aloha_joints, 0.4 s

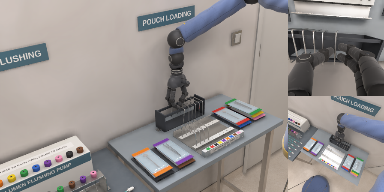R joints 98 37 -121 96 -64 4 75, 785 -261 109, -1 0 -100, 30 95 0, 9, tips 0 -17 177, 15 15 178, -15 14 178. Torso joints 861. Base. Camera 21 936 859, 57 -69 -44, -79 -61 -6
[1.706, 0.650, -2.111, 1.675, -1.111, 0.064, 1.312, 0.06, 0.000, -0.017, 0.177, 0.015, 0.015, 0.178, -0.015, 0.014, 0.178, 0.861, 0.000, 0.000, 0.000]

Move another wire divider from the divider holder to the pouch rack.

[1.717, 0.654, -2.118, 1.684, -1.108, 0.068, 1.317, 0.05, 0.000, -0.016, 0.177, 0.015, 0.014, 0.178, -0.015, 0.014, 0.178, 0.854, 0.000, 0.000, 0.000]
